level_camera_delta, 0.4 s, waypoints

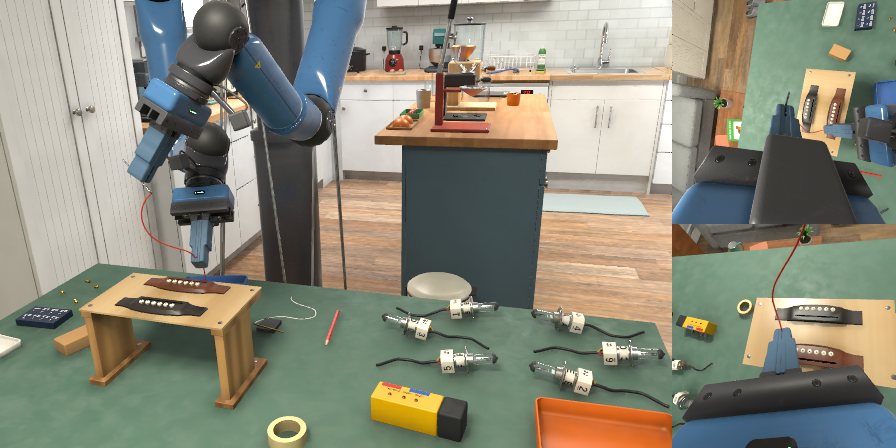R -231 352 839, 2 70 -72, -100 6 3, 0. L -278 188 772, -54 82 -20, 26 39 88, 1. Base. Camera 1350, -1 34 94, 100 3 0

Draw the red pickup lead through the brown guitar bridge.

L500500500500500500499 B500500500
